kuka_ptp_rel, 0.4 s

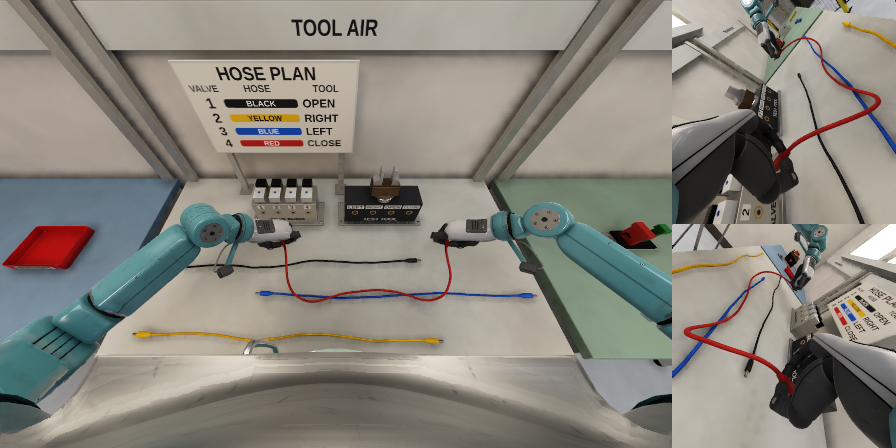R joints 14 60 -27 101 92 -51 -70, 412 -295 102, 22 5 -97, 25 96 10, 1, tips 17 35 105, 18 57 107, 6 45 62. L joints 19 40 -36 113 54 -57 -34, 411 141 101, 22 -2 -98, -34 94 -9, 2, tips 17 -35 106, 18 -58 107, 6 -45 63. Torso joints 410. Base. Head 0 55. Camera 109 0 635, 57 0 -82, 0 -100 0

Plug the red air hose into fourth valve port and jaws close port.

R: PTP_REL {A1 14.80, A2 -15.79, A3 -7.06, A4 -20.15, A5 -0.68, A6 -11.08, A7 -15.47}
R: GRIP(0.0)
R: SET_thumb({thumb_x 0.5, thumb_y 5.2, thumb_z -2.9})
R: SET_index({index_x 0.7, index_y -4.7, index_z -3.3})
L: PTP_REL {A1 12.44, A2 -10.46, A3 -6.87, A4 -23.68, A5 15.35, A6 -0.80, A7 -26.84}
L: GRIP(0.3)
L: SET_thumb({thumb_x 0.9, thumb_y -5.4, thumb_z -3.5})
L: SET_index({index_x 1.3, index_y 5.2, index_z -3.5})
